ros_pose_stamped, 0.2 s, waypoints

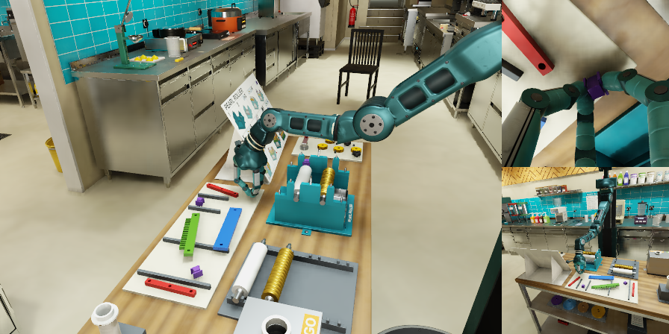R 618 -189 30, 0 0 -100, -100 0 0, 11, tips 0 -6 152, 24 14 151, -6 3 153. Base. Camera 498 731 603, 11 -88 -47, -99 -11 -3
pose: {position: {x: 0.6178, y: -0.1891, z: 0.0295}, orientation: {x: 0.708, y: -0.706, z: 0.002, w: 0.001}}
gripper: {position: 0.0105}
thumb: {thumb_x: 0.0000, thumb_y: -0.0059, thumb_z: 0.1519}
index: {index_x: 0.0241, index_y: 0.0139, index_z: 0.1514}
middle: {middle_x: -0.0061, middle_y: 0.0035, middle_z: 0.1529}
base: {forward: 0.0000, left: 0.0000, turn_left: 0.000}

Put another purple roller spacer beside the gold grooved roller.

pose: {position: {x: 0.6179, y: -0.1891, z: 0.0296}, orientation: {x: 0.708, y: -0.706, z: 0.002, w: 0.001}}
gripper: {position: 0.0000}
thumb: {thumb_x: 0.0000, thumb_y: 0.0092, thumb_z: 0.1436}
index: {index_x: 0.0073, index_y: 0.0036, index_z: 0.1443}
middle: {middle_x: 0.0147, middle_y: -0.0084, middle_z: 0.1380}
base: {forward: 0.0001, left: 0.0000, turn_left: 0.000}
